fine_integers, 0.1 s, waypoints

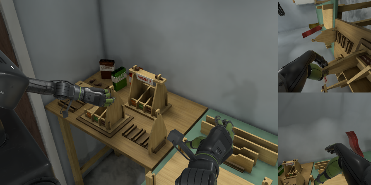R 475 -208 446, 36 76 -55, 92 -18 35, 96, tips 15 -12 123, 21 106 124, 4 106 125, -13 107 122, -28 104 102. L 535 382 171, 85 20 -48, -26 97 -5, 2, tips 14 -38 125, 24 -55 126, 5 -56 125, -10 -43 55, -22 -42 51. Base. Camera 5 -589 1027, 47 65 -60, 79 -61 -4
47451,-20837,44559,-17860,-17643,-12757,9600,1495,-1195,12309,2111,10564,12424,395,10618,12530,-1255,10668,12163,-2814,10435,10223,53527,38181,17054,-3002,20565,1056,236,1433,-3780,12452,2426,-5462,12550,525,-5570,12491,-975,-4292,5548,-2203,-4225,5072,0,0,0

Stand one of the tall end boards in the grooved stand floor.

47435,-20861,44564,-17853,-17643,-12775,9600,1493,-1193,12310,2113,10562,12425,394,10616,12531,-1256,10666,12164,-2815,10434,10224,53495,38189,16475,-2866,20486,1057,0,1795,-6155,11484,2131,-4236,12080,504,-4484,11912,-993,-4228,5609,-2096,-4047,5227,-31,-24,-3
